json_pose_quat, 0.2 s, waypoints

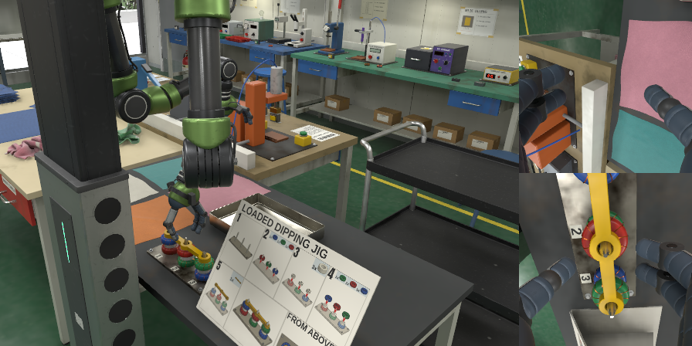R 134 -42 116, 0 0 -100, 100 0 0, 51, tips 0 -34 145, 12 34 147, -12 33 146. L 540 198 270, 58 -2 -82, -82 3 -58, 68, tips 0 43 146, 12 -42 147, -12 -42 147. Base. Camera -507 -1023 814, 63 67 -41, 73 -68 2
{"right": {"position": [0.134, -0.042, 0.116], "rotation": [0.001, -0.707, -0.707, 0.002], "gripper": 0.051, "thumb": [0.000, -0.034, 0.145], "index": [0.012, 0.034, 0.147], "middle": [-0.012, 0.033, 0.146]}, "left": {"position": [0.540, 0.198, 0.270], "rotation": [0.210, -0.663, 0.685, -0.217], "gripper": 0.068, "thumb": [0.000, 0.043, 0.146], "index": [0.012, -0.042, 0.147], "middle": [-0.012, -0.042, 0.147]}, "base": [0.000, 0.000, 0.000]}

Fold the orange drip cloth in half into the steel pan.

{"right": {"position": [0.138, -0.040, 0.123], "rotation": [-0.006, -0.713, -0.701, -0.003], "index": [0.012, 0.033, 0.146]}, "left": {"position": [0.490, 0.196, 0.238], "rotation": [0.185, -0.664, 0.698, -0.194], "gripper": 0.065, "thumb": [0.000, 0.039, 0.145], "index": [0.012, -0.039, 0.147], "middle": [-0.012, -0.039, 0.147]}}
